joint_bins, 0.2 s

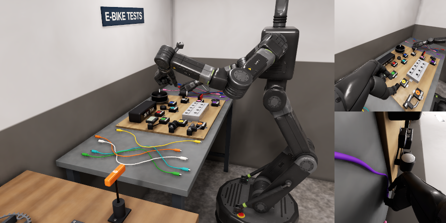R joints 38 39 -49 57 118 -20 -135, 636 -325 836, 79 -19 -59, 25 97 2, 10, tips 15 29 125, 15 65 126, 6 44 74, -10 40 66, -22 39 59. L joints 41 62 -15 76 107 -92 -14, 438 399 1112, -29 -49 -82, -87 50 1, 10, tips 15 -29 125, 15 -64 126, 6 -44 74, -10 -40 66, -21 -39 60. Torso joints 387. Base. Camera 21 1519 1421, 35 -87 -35, -93 -36 -2

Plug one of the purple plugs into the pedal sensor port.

127 126 131 125 129 126 123 26 128 128 128 128 128 128 128 128 128 128 128 128 128 128 128 128 128 128 128 128 128 128 27 128 128 128 128 128 128 128 128 128 128 128 128 128 128 128 128 128 128 128
